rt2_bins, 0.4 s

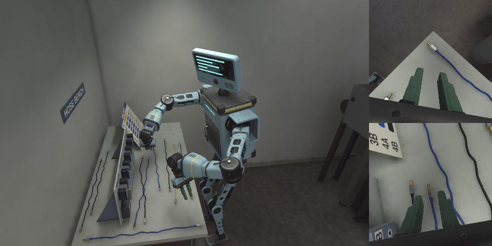R 517 -139 119, -9 -49 -87, -98 20 -1, 25. L 375 402 151, -22 46 -86, 92 40 -3, 25. Base. Camera 635 1224 1085, -24 -84 -49, -96 27 1

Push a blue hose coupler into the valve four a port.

0 133 127 103 128 129 126 197 128 128 128 128 128 128 197 128 128 128
